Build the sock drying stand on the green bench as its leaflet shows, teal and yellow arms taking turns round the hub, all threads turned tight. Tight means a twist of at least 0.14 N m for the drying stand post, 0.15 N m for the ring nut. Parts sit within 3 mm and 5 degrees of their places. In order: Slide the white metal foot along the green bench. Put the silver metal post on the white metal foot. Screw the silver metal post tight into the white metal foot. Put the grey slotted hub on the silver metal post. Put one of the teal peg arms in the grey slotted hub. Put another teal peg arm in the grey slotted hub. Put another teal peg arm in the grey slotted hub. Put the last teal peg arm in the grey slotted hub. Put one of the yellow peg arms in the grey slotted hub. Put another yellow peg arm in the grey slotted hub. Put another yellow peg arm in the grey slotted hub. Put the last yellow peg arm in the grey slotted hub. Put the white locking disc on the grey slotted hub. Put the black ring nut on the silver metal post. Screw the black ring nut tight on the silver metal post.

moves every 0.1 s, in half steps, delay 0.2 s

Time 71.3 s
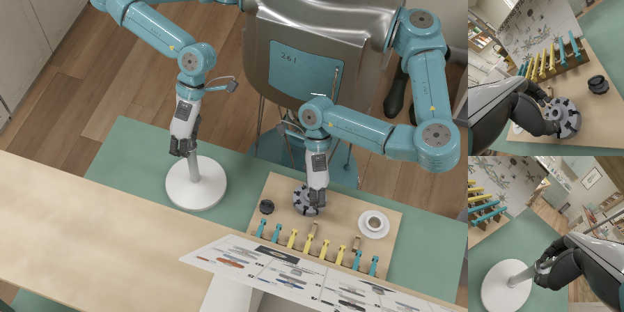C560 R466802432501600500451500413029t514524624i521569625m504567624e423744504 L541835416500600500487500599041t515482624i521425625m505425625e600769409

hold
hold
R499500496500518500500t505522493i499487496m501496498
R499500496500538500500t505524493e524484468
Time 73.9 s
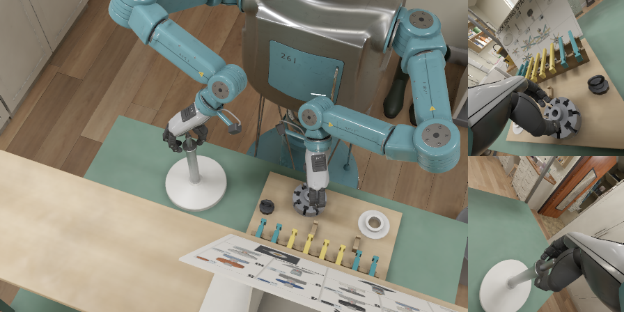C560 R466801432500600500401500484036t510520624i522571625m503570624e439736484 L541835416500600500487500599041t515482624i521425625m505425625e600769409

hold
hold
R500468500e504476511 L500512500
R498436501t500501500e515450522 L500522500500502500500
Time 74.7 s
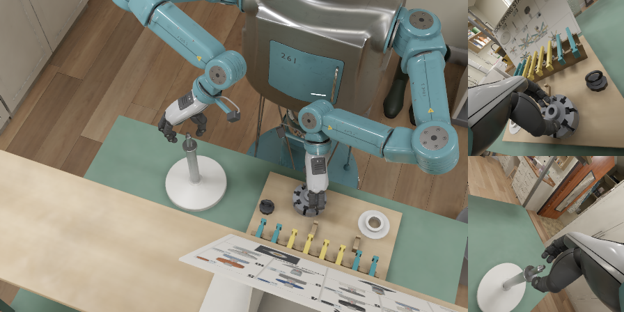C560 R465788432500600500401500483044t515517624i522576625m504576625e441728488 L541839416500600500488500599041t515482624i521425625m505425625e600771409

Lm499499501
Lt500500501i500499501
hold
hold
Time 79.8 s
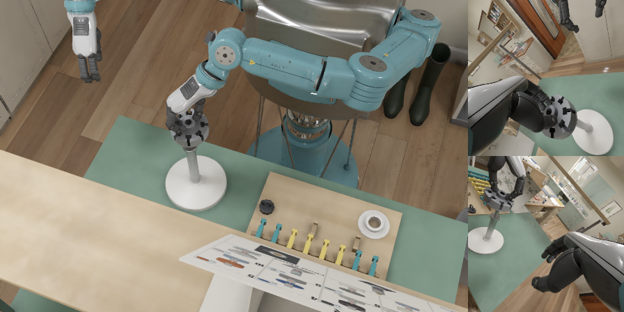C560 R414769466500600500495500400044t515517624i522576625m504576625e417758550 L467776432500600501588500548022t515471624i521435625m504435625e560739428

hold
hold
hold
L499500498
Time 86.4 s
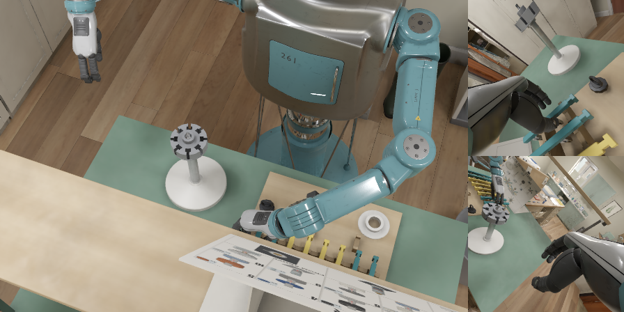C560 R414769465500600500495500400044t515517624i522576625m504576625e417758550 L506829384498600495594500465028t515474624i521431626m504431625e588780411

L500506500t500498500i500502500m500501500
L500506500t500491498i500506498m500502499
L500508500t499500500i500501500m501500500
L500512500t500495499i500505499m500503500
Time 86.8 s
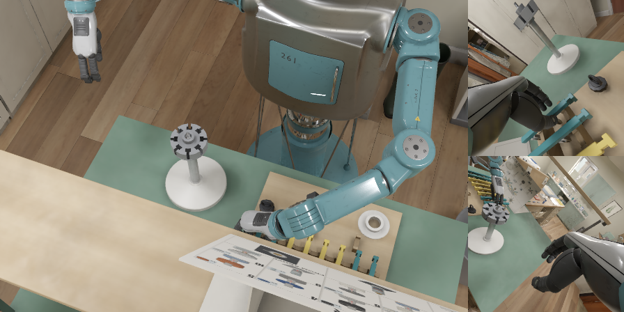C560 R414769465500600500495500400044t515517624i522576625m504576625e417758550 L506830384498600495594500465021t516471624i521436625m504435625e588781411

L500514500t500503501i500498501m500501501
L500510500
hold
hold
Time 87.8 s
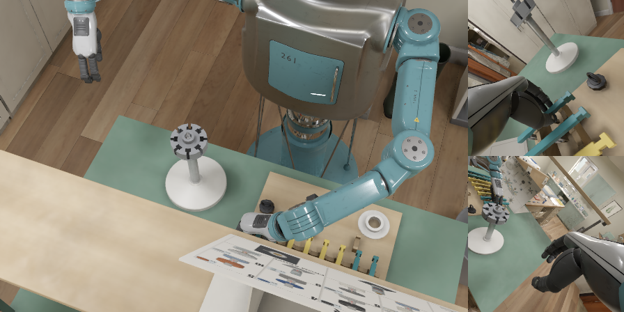C560 R414769465500600500495500400044t515517624i522576625m504576625e417758550 L506833384498600495594500465012t515467625i522440626m504439627e588783411

Lt501487496m500507498
L500502500t500487496i499505499m501508497
Lt500487496i498506499
Lt500485496
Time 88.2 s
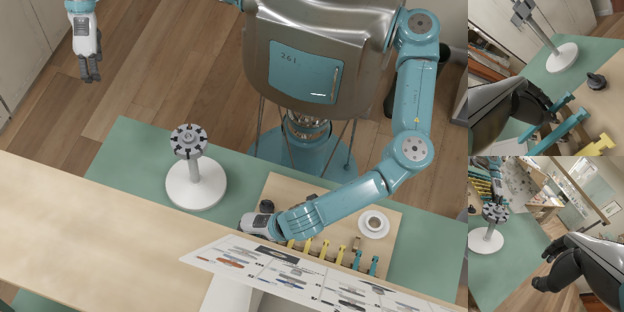C560 R414769465500600500495500400044t515517624i522576625m504576625e417758550 L506833384498600495594500465008t515464626i522442627m504442627e588782411

Lt499484495m500508497
hold
hold
L500470500
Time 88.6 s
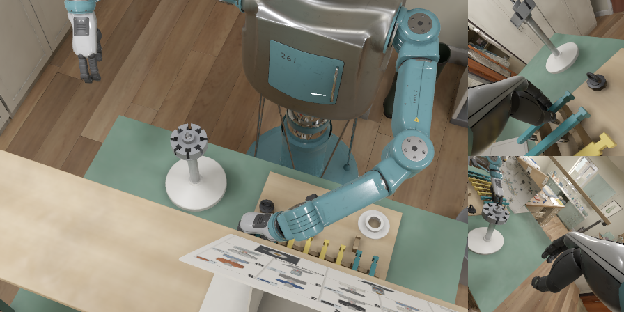C560 R414769466500600500495500400044t515517624i522576625m504576625e417758550 L506833384498600495593500465007t515464626i520442627m504442627e588783411

L498438501
L493416505
L484414510500498500500
L464420524500492500500
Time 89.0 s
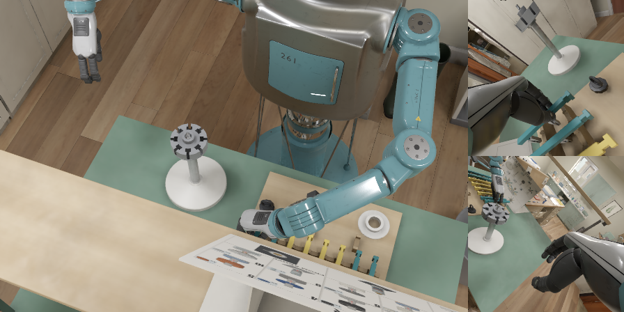C560 R414769465500600500495500400044t515517624i522576625m504576625e417758550 L505827384498600495594500465007t514463625i520441627m504442627e589780411

L445432537501486502500e475456501
L435440543501484502500
R500500500 L429442545501482502500
L429442545501482502500
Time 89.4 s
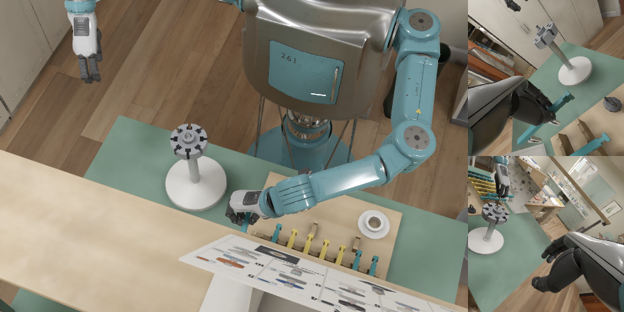C560 R414769465500600500495500400044t515517624i522576625m504576625e417758550 L499810389498600495595500470007t514463625i520441627m504442627e585771411

L429442545501484502500
L432442546501484502500
L432444546499482503500
L431446545499482503500e446454533
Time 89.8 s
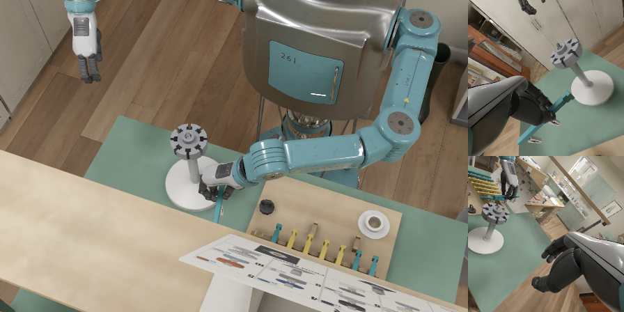C560 R414769465500600500495500400044t515517624i522576625m504576625e417758550 L484797399498600496598501482007t514463625i520441627m504442627e575763414

L435452543501484502500e442444539
L453478530500490500500e462464531
L476506515498494501500
hold
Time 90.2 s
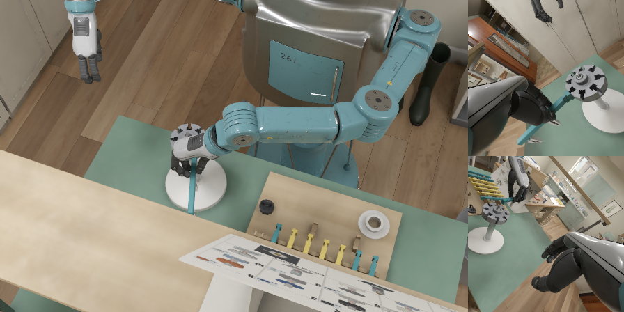C560 R414769465500600500495500400044t515517624i522576625m504576625e417758550 L469786408498600496600502495007t514463625i520441627m504442627e563753421

L500506500
hold
hold
L502508499500504506500
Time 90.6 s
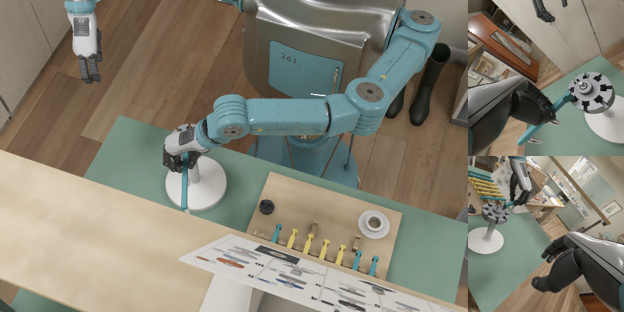C560 R414769465500600500495500400044t515517624i522576625m504576625e417758550 L466787410497600495600502498007t514463625i520441627m504442627e561752423

L504516500502506512500
L504518500502504510500
L503514501
L499508503
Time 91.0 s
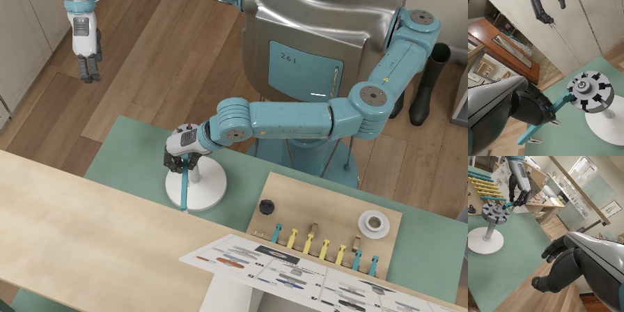C560 R414769465500600500495500400044t515517624i522576625m504576625e417758550 L466789411493600495600507495007t514463625i520441627m504442627e563754420

hold
hold
hold
L500510500
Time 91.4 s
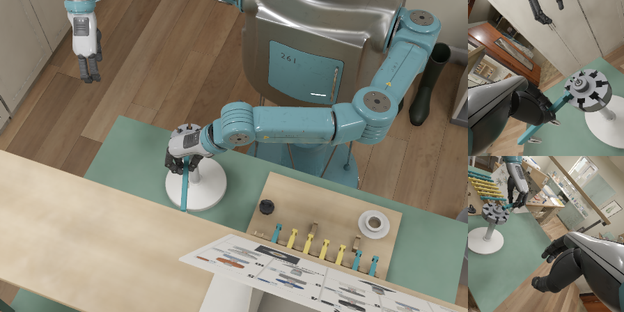C560 R414769465500600500495500400044t515517624i522576625m504576625e417758550 L466791411491600496599509495007t514463625i520441627m504442627e564755419

L502518499
L501522497499500498500
L499520498
L500514500
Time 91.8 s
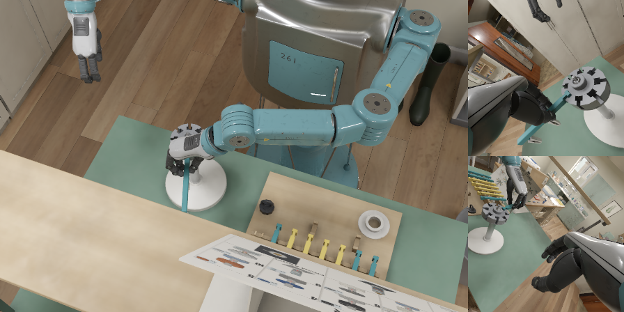C560 R414769465500600500495500400044t515517624i522576625m504576625e417758550 L467793411491600495600508495007t514463625i520441627m504442627e565757419

hold
hold
hold
Lt499498499i500503499m500504498
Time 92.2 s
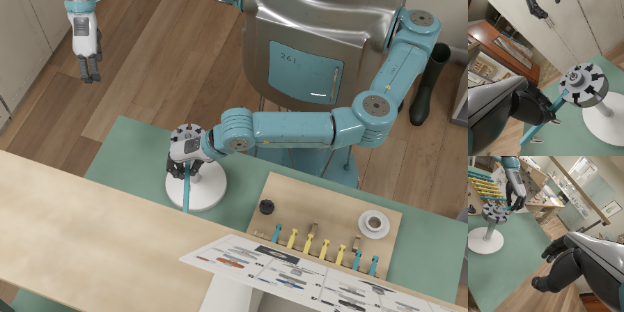C560 R414769465500600500495500400044t515517624i522576625m504576625e417758550 L467796411492600495600508495007t514463625i520441627m504442627e565758419

Lt500501500i500501500m500501500
Li500499500m500499500
Lt500501500i500498500m500498500
Li500497500m500497500
L500496500t500502500i500497500m500497500
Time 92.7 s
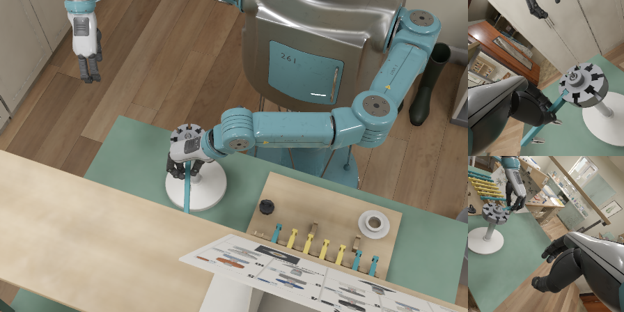C560 R414769465500600500495500400044t515517624i522576625m504576625e417758550 L467796411492600495600508495010t515466626i520441628m503441628e565758419

L508470497t500506499i500494499m500494499
L521448492500502500500i500496498m501496498
L550458473499508498500t500503499i501498498m501498498
L577484455500512496500i501500499e561496475
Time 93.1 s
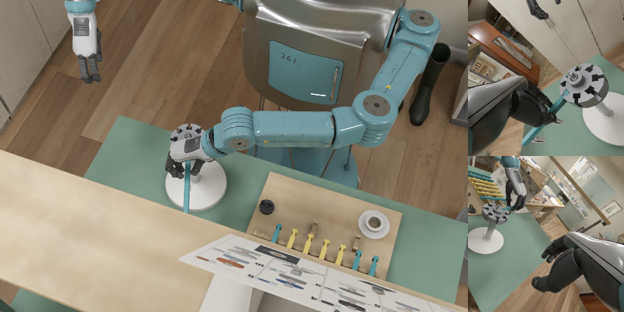C560 R414769465500600500495500400044t515517624i522576625m504576625e417758550 L467793410492600495600508495015t515467625i520437627m503437627e565757419

L590510443500514496500i501501500e568510471
L589528446500514496500m500501500e567526473
L580548451500514496500i500501500e563536479
L573562454499514496500e556540484
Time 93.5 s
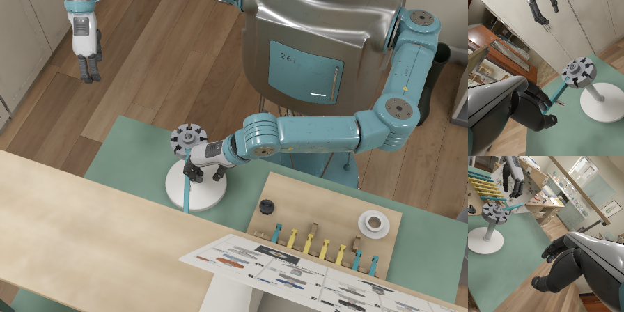C560 R414769465500600500495500400044t515517624i522576625m504576625e417758550 L481789402493600495599506487020t515471624i521435625m504435625e576756414

L570572457499516496500e546544487
L568576458500514496500e541544491
L566578459500514496500e537542495
L562578460500514496500
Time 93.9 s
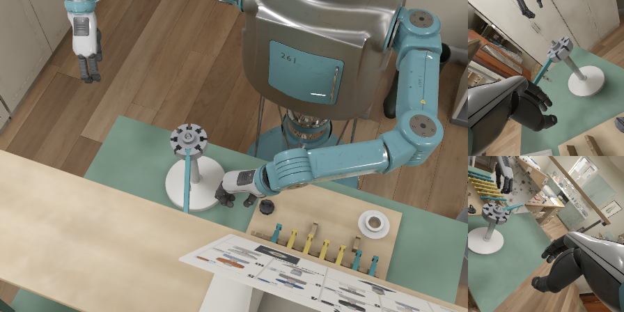C560 R414769465500600500495500400044t515517624i522576625m504576625e417758550 L498801392495600495597504476019t515471624i521436625m504436625e589764410

L555576465499512496500
L547574470499510496500
L527564481
L512554491
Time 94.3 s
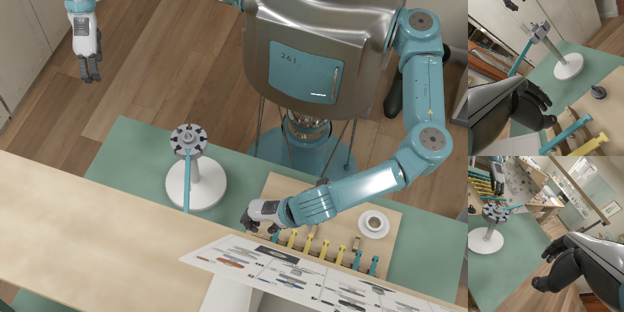C560 R414769465500600500495500400044t515517624i522576625m504576625e417758550 L511818383497600495594501467019t515471624i521436625m504436625e595774409

L503532497500500500500
hold
hold
hold
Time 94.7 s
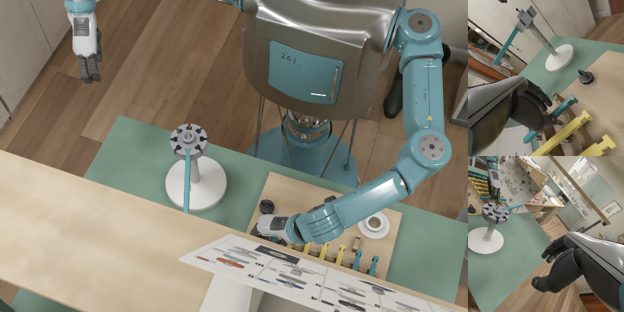C560 R414769465500600500495500400044t515517624i522576625m504576625e417758550 L515829380498600495594500465019t515471624i521436625m504436625e596780410

L500508500
L499518498
L499520498
L500516500
L500510500
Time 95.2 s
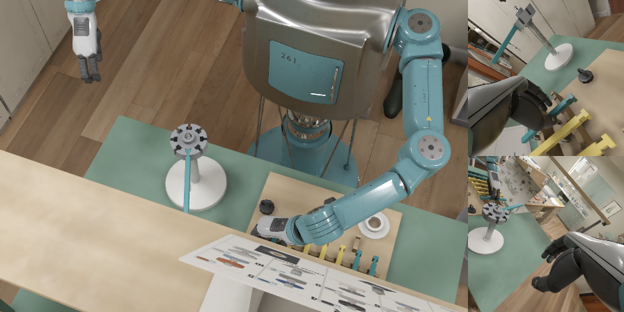C560 R414769465500600500495500400044t515517624i522576625m504576625e417758550 L515831380498600495593500465019t515471624i521436625m504436625e596781410

hold
hold
hold
Lt501493500i501505500m500505500
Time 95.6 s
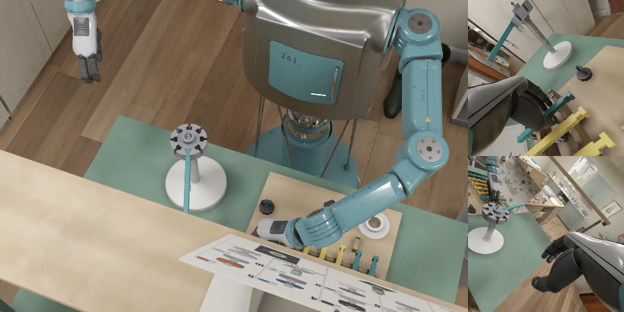C560 R414769465500600500495500400044t515517624i522576625m504576625e417758550 L515833380498600495594500465019t515471624i521436625m504436625e596782410

hold
Lt501492500i500505500m500505500
Lt501495500i499505500m500506500
Lt501491499m499505500
Lt501488497i499505499m499505500
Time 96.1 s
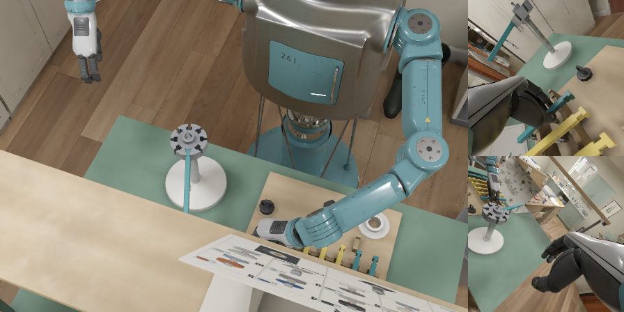C560 R414769465500600500495500400044t515517624i522576625m504576625e417758550 L515833380498600495594500465009t515465625i522441626m504441626e596782410

Lt501485496i500505499m499506499
L500502500t500484495m500507498
hold
Li500505499
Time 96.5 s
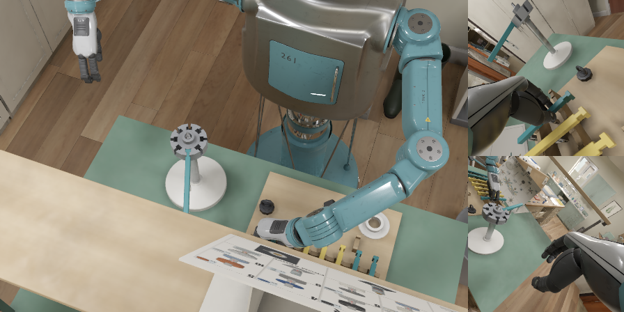C560 R414769465500600500495500400044t515517624i522576625m504576625e417758550 L515833380498600495593500464007t515464625i521441626m503442628e596782410

hold
hold
L500470500e503478497
L498436501
L496414506498494501500
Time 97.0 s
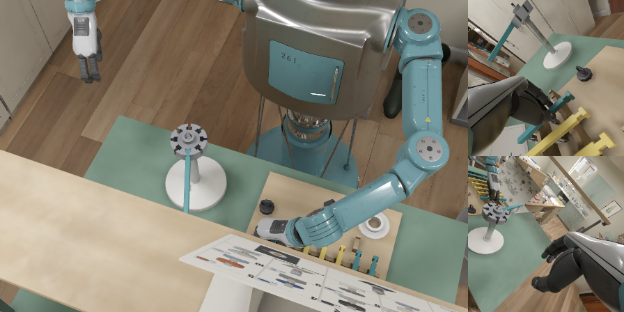C560 R414769465500600500495500400044t515517624i522576625m504576625e417758550 L515832380498600495593500464007t515463625i522441627m503442628e596782410

L493416515500486500500
L489434521500474500500
L483454530500466500500
L482468532500464500500e521466499
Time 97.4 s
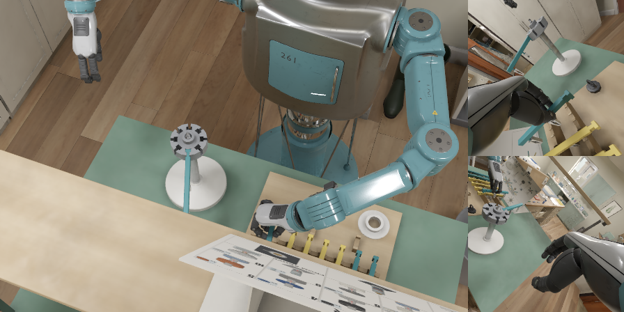C560 R414769465500600500495500400044t515517624i522576625m504576625e417758550 L513814383498600495597500474007t515463625i522440627m503441628e599772409

L481472535500464500500
L481474535501464502500
L481474535501464502500
L481472535501462502500
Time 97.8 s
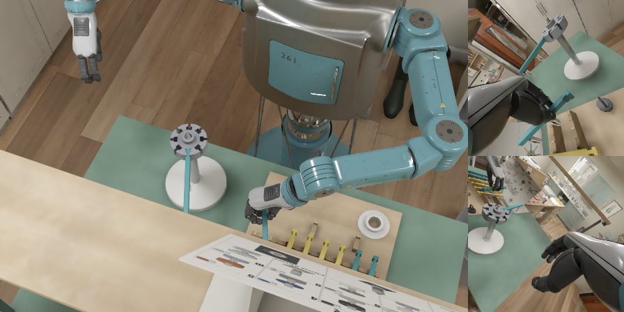C560 R414769465500600500495500400044t515517624i522576625m504576625e417758550 L510808389500600494600500498007t515463625i522440627m503441628e602766409

L481472535500462500500
L481474535500464500500
L481474535498464501500e481462505
L480472533498464501500e475458507
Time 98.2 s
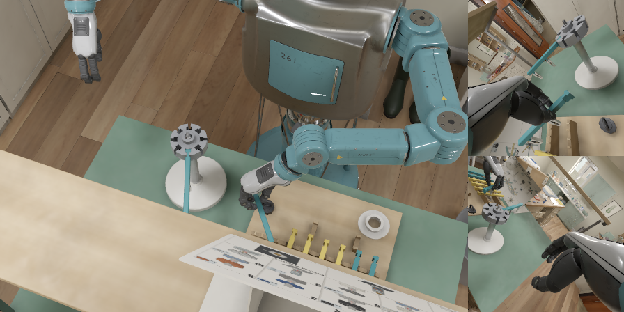C560 R414769465500600500495500400044t515517624i522576625m504576625e417758550 L506803397501600494597500525007t515463625i522440627m503441628e602760409

L480472533501462502500
L481474535501462502500
L483474534500462500500
L480472533498464501500
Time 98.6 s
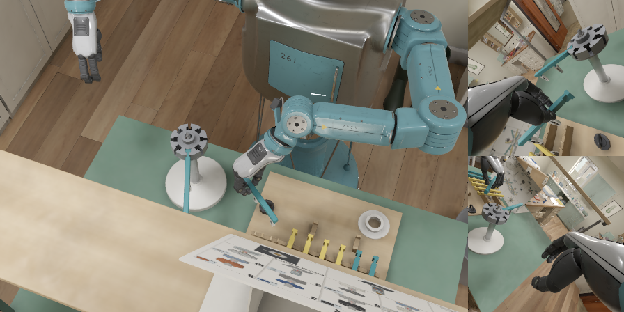C560 R414769465500600500495500400044t515517624i522576625m504576625e417758550 L502797404502600494586502550007t515463625i522440627m503441628e596752411

L480474533498464501500
L481474535500464500500
L481472535500462500500
L481472535500462500500
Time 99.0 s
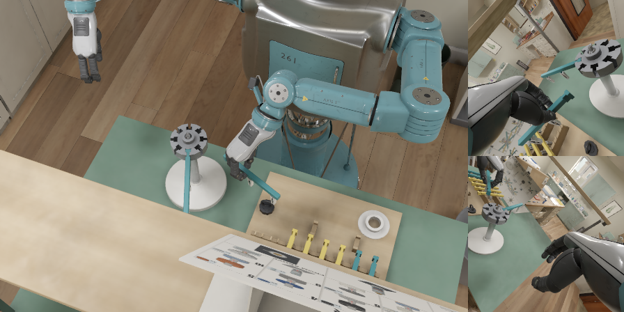C560 R414769465500600500495500400044t515517624i522576625m504576625e417758550 L498791411503600494570502571007t515463625i522440627m503441628e587745414

L481474535498464501500
L483474534499464503500e449468534
L482474532500464500500
L480474533500464500500
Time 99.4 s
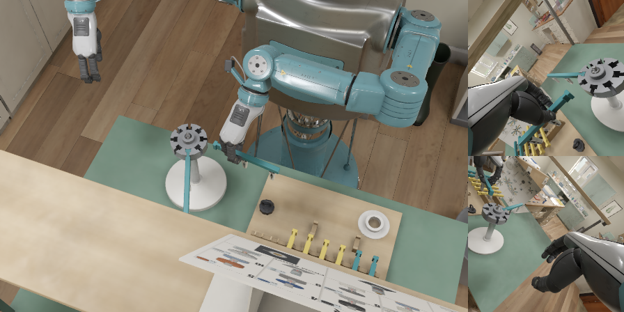C560 R414769465500600500495500400044t515517624i522576625m504576625e417758550 L494786419504600494548503588007t515463625i522440627m503441628e575740419

L480474533500464500500
L481474535500464500500
L482476532498466501500e452476550
L484500527498472501500e460486541
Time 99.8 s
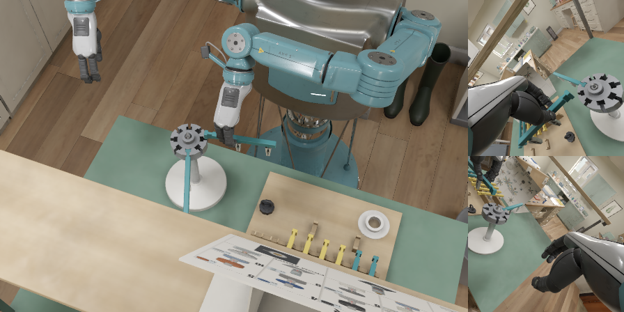C560 R414769465500600500495500400044t515517624i522576625m504576625e417758550 L490780426505600496522503597007t515463625i522440627m503441628e564734427

L489524521498478501500
L495544510500488500500
L499548503
L500534500
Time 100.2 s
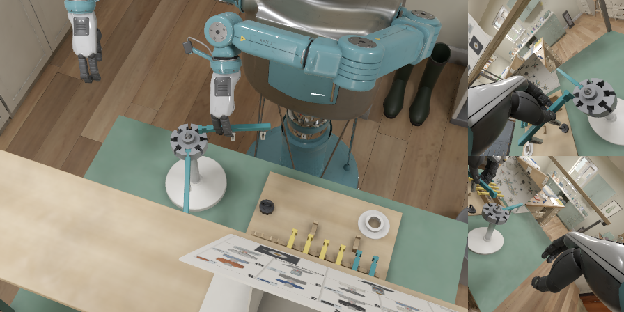C560 R414769465500600500495500400044t515517624i522576625m504576625e417758550 L487781431505600496503504600007t515463625i522440627m503441628e556732435

hold
hold
hold
L501508502496504500500
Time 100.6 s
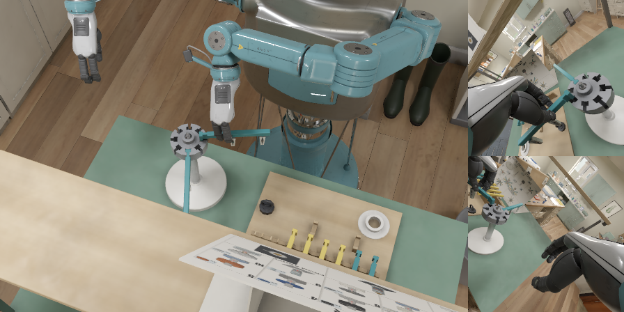C560 R414769465500600500495500400044t515517624i522576625m504576625e417758550 L487787431505600496502504600007t515463625i522440627m503441628e554736434

L501514504491508499500
L500516504491506499500
L499514503
L500508500
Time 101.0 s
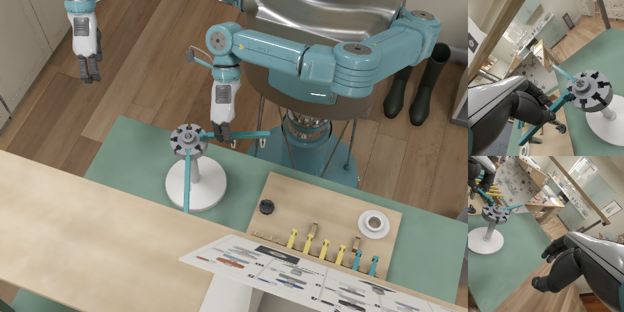C560 R414769465500600500495500400044t515517624i522576625m504576625e417758550 L488789432506600492506508600007t515463625i522440627m503441628e554736434

hold
hold
L500500500
L500502500
L500510500
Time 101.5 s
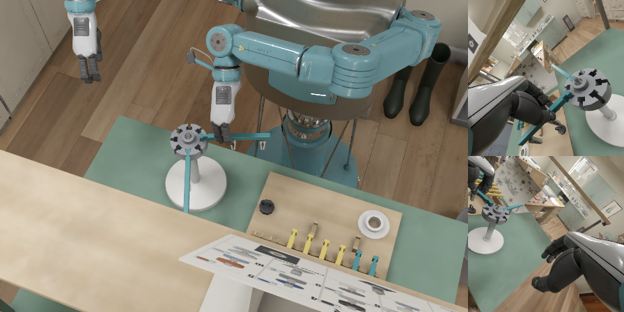C560 R414769465500600500495500400044t515517624i522576625m504576625e417758550 L488790432506599491506509599007t515463625i522440627m503441628e554737434

L501518502
L499522503
L498522501
L500514500
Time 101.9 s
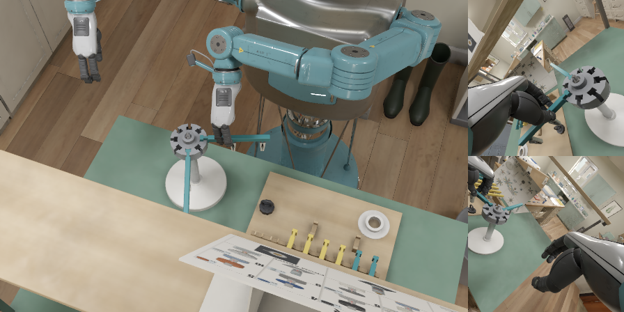C560 R414769465500600500495500400044t515517624i522576625m504576625e417758550 L488793432506599491506509599007t515463625i522440627m503441628e553738434

hold
hold
L500500500499500498500
hold
hold
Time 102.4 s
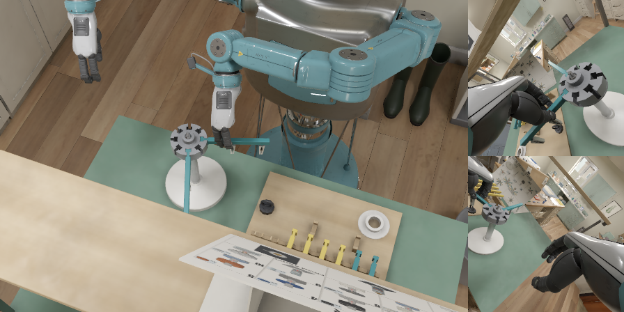C560 R414769465500600500495500400044t515517624i522576625m504576625e417758550 L487795432506599491506509599007t515463625i522440627m503441628e553739434

L499500492500510500500t499498499i500504499m501506498
L500500483500520500500t500499500i500501500m500502500e521512475
L500500477500530500500t500501500i500499500m500499500e529514468
L497502475500534500500i500498500m500498500e535510468
